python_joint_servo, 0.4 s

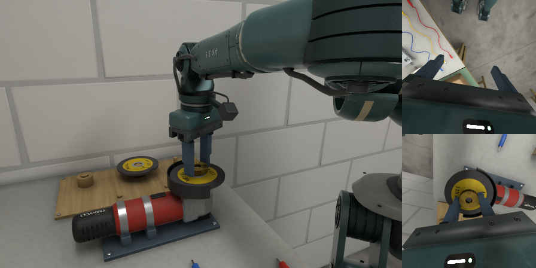R joints 102 7 91 132 83 80 152, 140 -499 120, 0 0 -100, 94 -34 0, 41. L joints 128 20 -89 100 128 -97 82, 337 25 338, 0 0 -100, 1 100 0, 110. Torso joints 405. Base. Camera 598 -338 363, -89 -30 -34, -32 95 0
right.servo_j([1.778, 0.120, 1.582, 2.304, 1.441, 1.403, 2.646])
right.gripper.move(0.041)
left.servo_j([2.233, 0.352, -1.547, 1.747, 2.230, -1.697, 1.433])
left.gripper.move(0.110)
torso.move(0.405)
base.move(0.000, 0.000, 0.000)

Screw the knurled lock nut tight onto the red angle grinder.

right.servo_j([1.792, 0.124, 1.590, 2.304, 1.438, 1.394, 2.417])
right.gripper.move(0.056)
